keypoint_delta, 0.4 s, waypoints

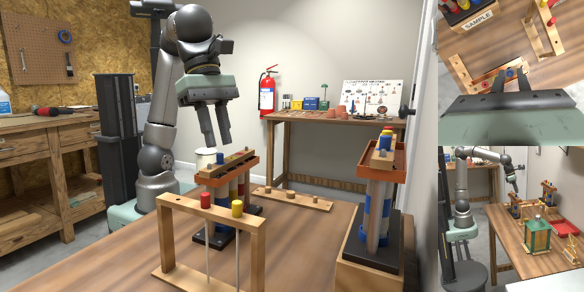R -3 114 515, 20 94 -27, -81 0 -59, 26. Camera 312, -1 24 97, 100 2 0

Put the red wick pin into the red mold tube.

R495512363490499470451498499
